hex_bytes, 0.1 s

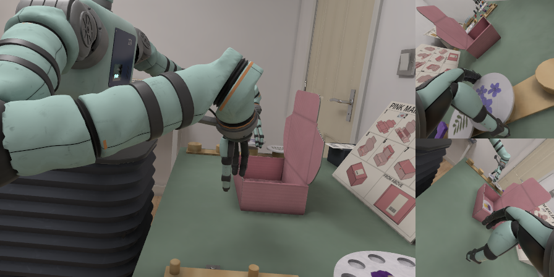R 59 184 533, 3 100 7, 35 -7 93, 59, tips 12 3 105, 18 75 106, 4 76 106. L 193 259 1170, 1 100 -3, -25 3 97, 81, tips 14 15 101, 18 -94 101, 3 -90 105. Base. Camera 1117, 2 21 98, 100 -8 0

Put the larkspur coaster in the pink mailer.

80080080080080080043780080080080080080080080080085D72477E800800800043800800800800800800800800800800800800
